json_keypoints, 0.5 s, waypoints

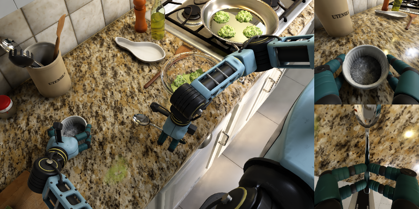R 364 49 39, 15 4 -99, 21 -98 -1, 0, tips 19 -7 109, 19 9 109, -19 10 109, -19 -8 109. L 608 237 40, 52 -67 -53, -79 -61 0, 81, tips 19 47 131, 19 -50 131, -19 -48 131, -19 45 131. Camera 119 394 825, 38 -43 -82, -75 -66 0
{"right": {"points": [346.6, 44.5, 157.7, 362.3, 59.2, 39.2, 366.4, 39.7, 39.0], "thumb": [18.6, -7.1, 109.1], "index": [18.6, 8.8, 109.2], "middle": [-18.6, 9.5, 108.8], "ring": [-18.6, -8.2, 109.1]}, "left": {"points": [546.2, 317.7, 103.8, 568.2, 206.4, 40.0, 648.2, 267.7, 40.2], "thumb": [18.6, 46.9, 131.0], "index": [18.6, -50.1, 131.1], "middle": [-18.6, -48.5, 131.1], "ring": [-18.6, 45.1, 131.5]}}

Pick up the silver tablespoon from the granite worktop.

{"right": {"points": [367.0, 33.3, 213.1, 360.4, 56.4, 95.1, 365.5, 37.2, 92.7], "thumb": [18.6, -1.1, 104.0], "index": [18.6, -0.4, 102.2], "middle": [-18.6, 0.0, 101.8], "ring": [-18.6, 1.0, 102.1]}, "left": {"points": [495.4, 280.8, 105.0, 500.6, 170.3, 41.7, 578.4, 207.3, 42.0], "thumb": [18.6, 26.5, 130.1], "index": [18.6, -19.5, 129.0], "middle": [-18.6, -17.1, 128.0], "ring": [-18.6, 17.8, 128.4]}}
